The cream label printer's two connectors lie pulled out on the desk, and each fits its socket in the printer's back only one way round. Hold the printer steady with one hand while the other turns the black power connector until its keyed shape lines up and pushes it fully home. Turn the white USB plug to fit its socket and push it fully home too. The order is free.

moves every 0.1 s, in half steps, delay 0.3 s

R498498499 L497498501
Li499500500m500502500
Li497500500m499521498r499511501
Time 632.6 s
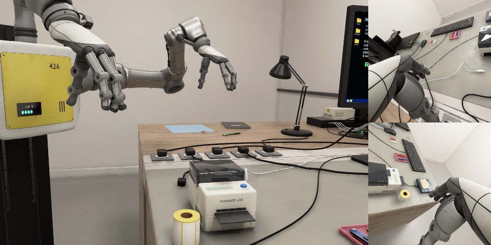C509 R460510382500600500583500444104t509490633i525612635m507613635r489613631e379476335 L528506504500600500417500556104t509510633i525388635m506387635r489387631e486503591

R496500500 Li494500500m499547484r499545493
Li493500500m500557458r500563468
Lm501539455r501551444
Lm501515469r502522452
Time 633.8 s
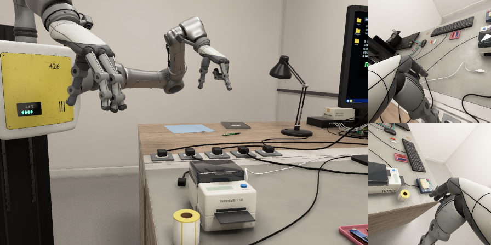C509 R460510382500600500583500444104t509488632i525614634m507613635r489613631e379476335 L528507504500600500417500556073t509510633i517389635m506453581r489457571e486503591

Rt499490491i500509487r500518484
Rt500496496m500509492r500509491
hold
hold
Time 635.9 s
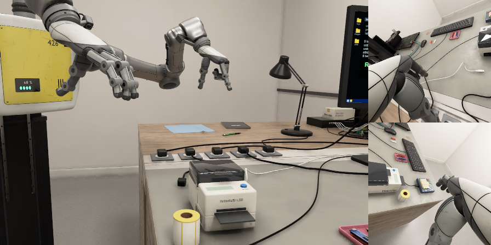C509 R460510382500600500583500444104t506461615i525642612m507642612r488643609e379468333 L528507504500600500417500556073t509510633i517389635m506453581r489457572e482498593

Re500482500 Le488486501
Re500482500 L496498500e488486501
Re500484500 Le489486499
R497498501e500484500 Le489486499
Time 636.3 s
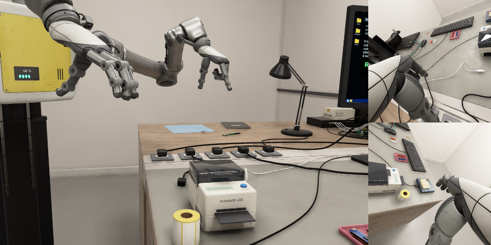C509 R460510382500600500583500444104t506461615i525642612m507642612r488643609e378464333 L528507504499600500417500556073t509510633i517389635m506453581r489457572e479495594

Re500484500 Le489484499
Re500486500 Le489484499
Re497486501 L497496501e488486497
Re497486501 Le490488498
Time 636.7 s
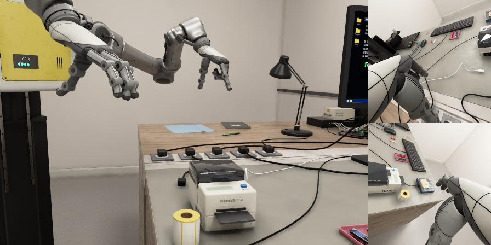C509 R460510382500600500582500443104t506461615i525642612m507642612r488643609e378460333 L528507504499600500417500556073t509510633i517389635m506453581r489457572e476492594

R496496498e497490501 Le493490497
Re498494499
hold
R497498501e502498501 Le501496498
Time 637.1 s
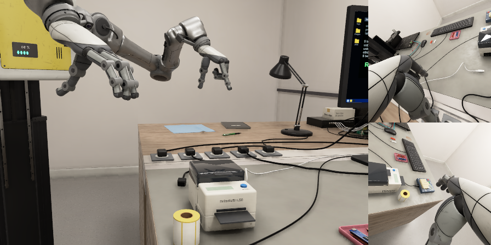C509 R460510382500600500582500443104t506461615i525642612m507642612r488643609e378457333 L528506504500600500417500556073t509510633i517389635m506453581r489457572e473489594

hold
hold
hold
hold
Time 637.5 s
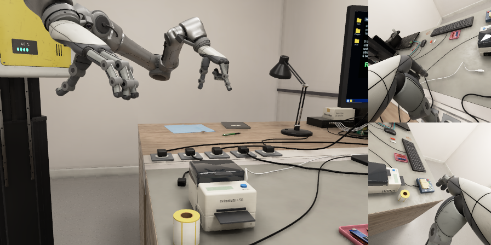C509 R460510382500600500582500443104t506461615i525642612m507642612r488643609e378456333 L528507504500600500417500556073t509510633i517389635m506453581r489457572e473489594

R526508505499494497500i500499501m500499501r500498501 L487516481497496501500t500497501i499502501
R557518511500488496500t500503502i500495505m500495505r500495505 L474538461492494503500t501493501i499505501
R582528513500482496500t501507505i500492508m500492508r500492508 L466556445489492504500t502490501i500508501
R592530516498480495500t501508508i500490509m500490509r500490509 L464562439487488505500t501490500i500509500
R597534518499476493500t501511509i500489509m500490509r500489509 L459568435485486504500t501491500i500510500
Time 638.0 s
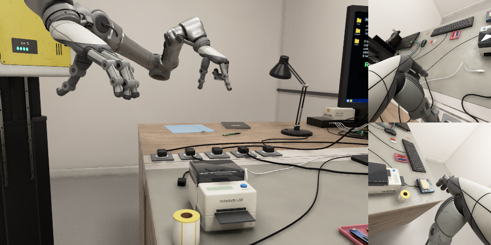C509 R462511382500600500583500445104t506461615i525642612m507642613r488643609e379456333 L527508503499600499417500556072t509510633i516390635m506453581r489457572e472489594

R599534519500474491500t500509507i500497502m500498501r500495504 L458570434483486503500t501491500i500509500
R599536519499474488500t499513506i500492503m500495501r500496504 L456570433482486505500t502490500i500510500
R598536516499472488500t500498499i500499501m500497502r500499501 L458570434481486507500t501491500i500510500
R598540516499468488500t500498498i500499502r500498502 L459572435481484507500t501491500i500509500
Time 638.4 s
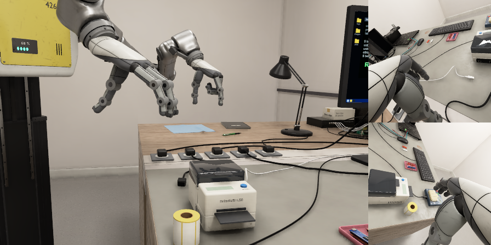C509 R481517385502600499590497457104t506470623i525631622m507631623r489631619e390462338 L520521491496599491413501549053t511497634i516402636m506453581r489457572e470503586

R595542517499466488500t500497498i500500502m500498503 L461572436479482508500t501491500i500509500
R587542516498464486500t499502501i500498501m500499501 L461572436477480507500t501492500i500506500
R577542514498464486500t499518506i500489504m500493502 L464570439476480509500t501493500i500506500
R563542511500462487500t500500499i500500501m500500501 L467564447474480508500t500494499i501512498m500500499r500500499
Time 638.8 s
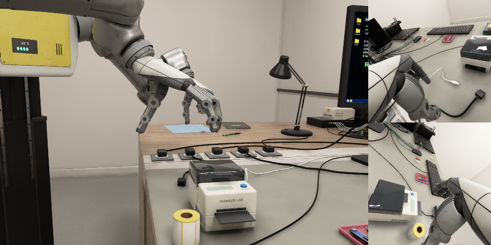C509 R501525389508600500597493476104t507476627i525627625m507627626r489628623e401467345 L512535477494597478408503539035t513485634i516414636m506453581r489457572e462521575

R551540508500464487500m500502500 L472556456474480508500t500502500i500503500m500499500r501500500
R533534504499472488500t499491496m500503499 L477546468480482506500t500501500
R519532511502478492500e521494516 L485536475484486506500t500499500i499497500
R510526502501486494500e531450510 L490524482488490503500t500498500r499500500
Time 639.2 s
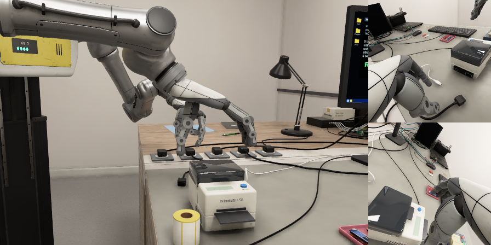C509 R518534392514599501599486502104t508486630i525621628m507623628r489627623e409473352 L505550464492592461403502525021t514476634i517424636m506453580r489457571e446535564

R508510493e526448505 L495512491493494501500
Re508480502 Lm500501500
hold
hold
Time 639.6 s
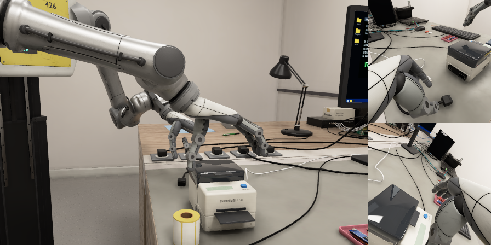C509 R523541394518598504597481518104t507477626i525626627m507626627r489627623e414471355 L502557458492586450401500516022t514476634i516424635m506452580r490457571e434541559

hold
hold
R495496502
L497496501
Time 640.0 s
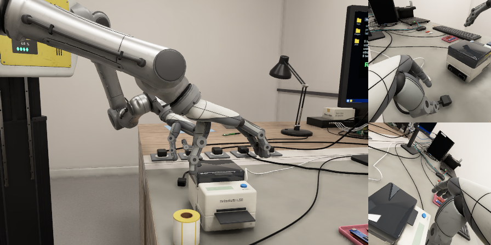C509 R524542393520598504596480519104t507477626i525626627m507626627r489627623e415468355 L502558457493585448401500514021t514476634i516424635m507453580r489457571e433542558

R495496502
L497498501
hold
R497500501 L498500499
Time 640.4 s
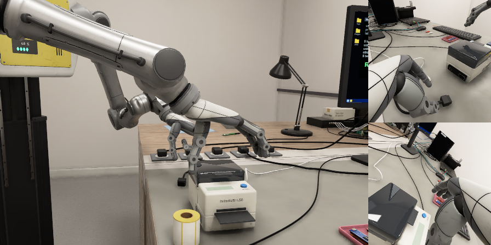C509 R524542393520598504596480519104t507477626i525626627m507626627r489627623e415467355 L502558457493585448401500514021t514476634i516424635m507453580r489457571e433542558

R497522501497500492500 L498516490
R496554500494500484500 L496536480
R494574499495500482500e506534516 L494546475
R495574497495500487500e511528520 L495542473
R497560501e518518524 L495536478
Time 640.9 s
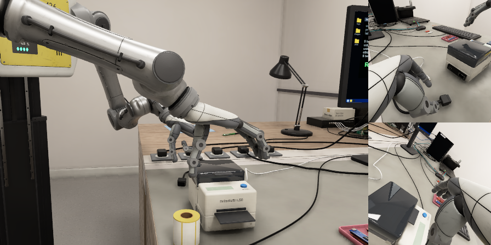C509 R524545393523597503595477519104t507477626i525626627m507626627r489627623e415468355 L502560456493585448401500514021t514476634i516424635m507453580r489457571e433542557

R497550503e520514523 L495532482
R497528503e517504516 L496524485
Re507500508 L497518488
L497510492
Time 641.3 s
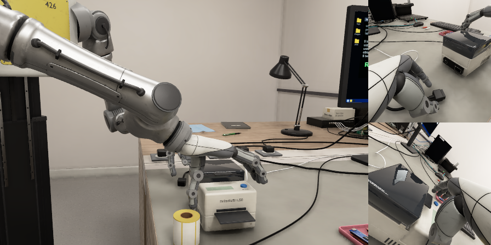C509 R524559392530595500593470520104t507477626i525626627m507626627r489627623e416474358 L501569451493585448401500514021t514476634i516424635m507453580r489457571e430544553

L496504498
Rt500501500i500496502m500499501r500498501 Lt500499500
Rt501505502i500493504m500496503r500494504 Lt501496500i500503500
Rt501508504i500490506m500492505r500491505 Lt501496500i500504500
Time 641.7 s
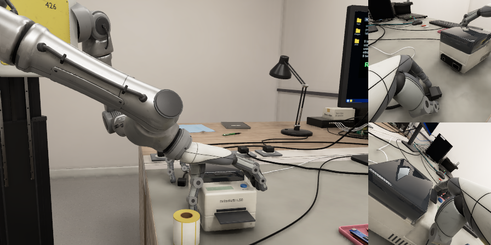C509 R524561392530595500593470520104t507477626i525626627m507626627r489627623e418475360 L501572449493585448401500514021t514475634i516424635m507453580r489457571e429545551

Rt501510506i500490506m500490506r500490506 Lt501495500i500504500
Ri500499499m500489505r500489504 Lt501495500i500504500
Rt499490496i500500499m500489503r500489502 Lt501495500i500504500
Rt499498499i500494502m500499500r500499500 Lt501494500i500504500
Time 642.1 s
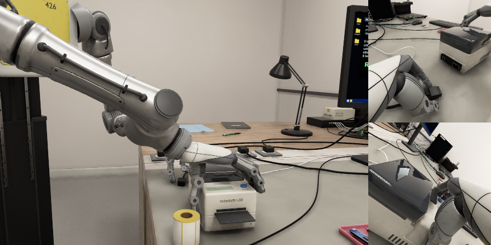C509 R524561392530595500593470520104t508483629i525621631m507620631r489619628e418475360 L501572449493585448401500514018t515474634i516426635m507454580r489457571e429545551

Rt501529507i500483507m500497500 Lt501494500i500504500
Rt503551507i499474507m500494500 Lt501493499i500505500
Rt502554503i498468507m500488501r500495501 Lt501492499i500505500
Rt501548502i498465507m500486501r500491502 Lt501492498i501505498
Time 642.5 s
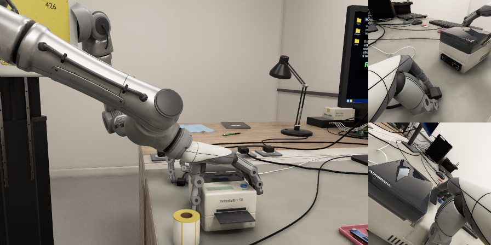C509 R524561392530595500593470520104t507480629i525619631m507614634r488615630e418475360 L501572449493585448401500514014t515472635i517431635m507454580r489457571e429545551

Rt501548502 Lt502476492i503520492m500500498r500499498
Rt501548502r500493502 Lt504462484i506533484m500500496r500500497
Rt501549502 Lt506456479i508538479r500500497
Rt501549502 Lt505458480m500500497r500500497
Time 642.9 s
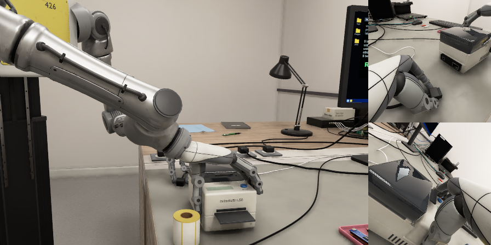C509 R524561392530595500593470520104t509488632i525620632m507614634r489616629e418475360 L500572449493585448401500514010t515469635i517433635m507453580r489457571e429545550

Rt501549502i498467507r500493502 Lt505458480i508539479m500500497r500500497
R497502503500500500500t501549502 Lt505460481i508538480m500500497r500500497
Rt501549502 Lt505460481m500500497r500499497
Rt501549502r500492502 Lt504465485i507533484m500500497r500499497
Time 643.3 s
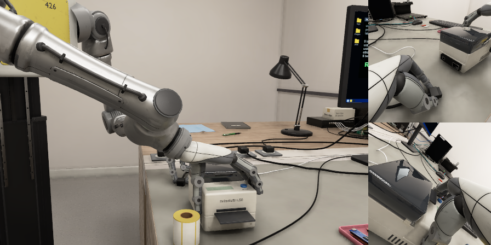C509 R524561392530595500593470520104t509488632i525619632m507613634r489616630e417475360 L501572449493585448401500514007t516467634i517434635m507453576r489456567e429545550

Rt501549502 L500498500t503467486i506532485m500500497r500499497
Rt501549502i498467507 L503490495498494499500t502471489i505527488m500500497r500499497
Rt501549502 L508478488496490498500t502477492i504522492m500500497
Rt501549502r501492502 L516476474494482499500t501480494i502519493m500499497r500499498e495510454
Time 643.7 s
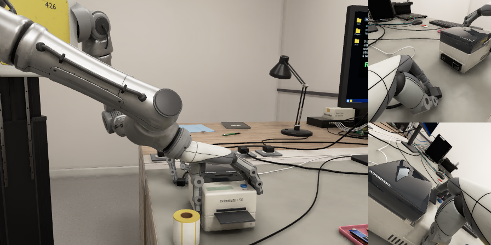C509 R524561392531595500593470520104t509488632i525619632m507613634r489616630e417475360 L501572449493585448401500514007t516467634i517434635m507453572r489455563e429545550

Rt500549502 L524482458491476500500t501480494r500498499e493512433
Rt500548502 L527492451489474499500t501478493i503521492m500499499e498512428
Rt500548502i498468507 L525498450490476498500t502473490i504525490e511506439
Rt500549502 L518502456492480498500t503469488i506529487e522502457
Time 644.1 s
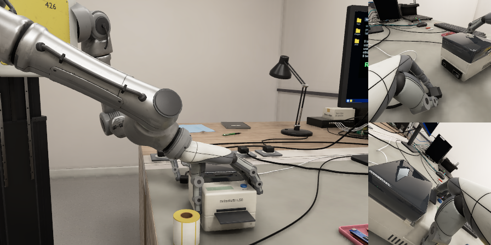C509 R524561392531595500593470520104t509488632i525619632m507613634r489616630e417475360 L503569446498584445400501505009t516468634i517433635m507452568r489454560e428546546

Rt500548502 L511502461494484499500t503469488e527498470
Rt500549502 L506502477t501477492i504522491m500499499e521498483
Rt500548502 Lt501480493i503519493e510498492
Rt500549502 Lt501480493
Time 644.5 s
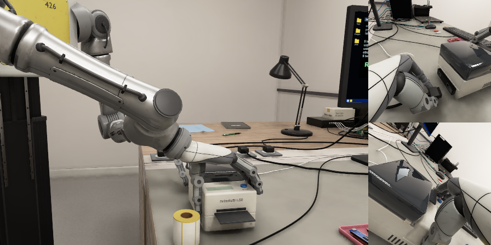C509 R524561392531595500593470520104t508488632i525619632m507613634r489615630e417475360 L508569437506580441400501490008t516467634i516433635m507452567r489453560e429547534

Rt500548502 L497498501t501479493m500500501
Rt500548502r500491502 Lt501479494
Rt500548502 Lt501479494
Rt500548502 Lt501479494
Rt500548502 Lt501479493
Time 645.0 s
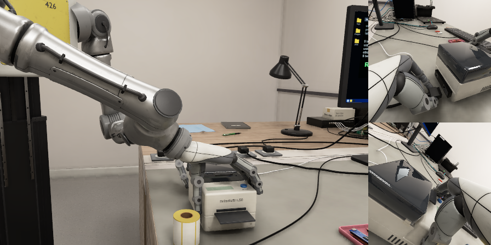C509 R524561392531595500593470520104t508488632i525619632m507613634r489615630e417475360 L509569434509580440401501487009t516468634i517433635m507451567r489453560e431547532

Rt500548502 Lt501479493
Rt500548502 Lt501479493
Rt500548502 L500498496t501479493e511498496
Rt500548502 L502496486t501479493e522496495
Rt500548502i498469507 L502496481t501479493e529496494
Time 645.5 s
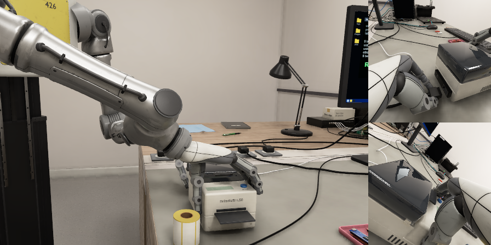C509 R524561392531595500593470520104t508488632i525619632m507613634r489615630e417475360 L509569434509580440401501487009t516468634i517433635m507451567r489453560e431547532

Rt500548502 L501498483t500480494e530496496
Rt500548502 L503498488t500480494e523496497
Rt500548502 Lt500480493
Rt500548502 L502498496t501475491i504523491r500501500
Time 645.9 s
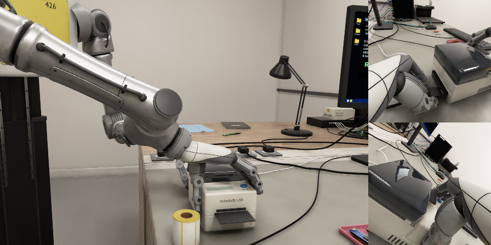C509 R524561392531595500593470520104t508488632i525619632m507613634r489615630e417475360 L510569431509579440401501487009t516467634i517433635m507451567r489453560e434547532

Rt500548502 L503498497t502471489i505527488
Rt499548502 Lt502467487i506531486
Rt499548502 Lt503463484i506534483
Rt499548502 Lt504459481i507537480
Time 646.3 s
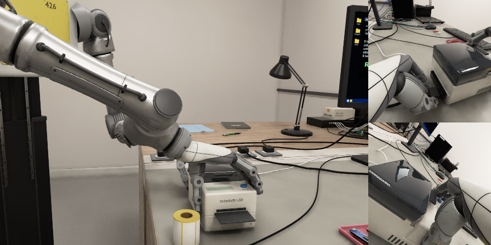C509 R524561392531595500593470520104t508488632i525619632m507613634r489615630e417475360 L510569430508580440401501487009t516468634i517434635m507451567r489453560e437546532

Rt499548502 Lt504457479i507538479
Rt499548502 Lt504457480
Rt499548502 Lt504458480
Rt499548502 L500498496498494499500t504458480e502500490
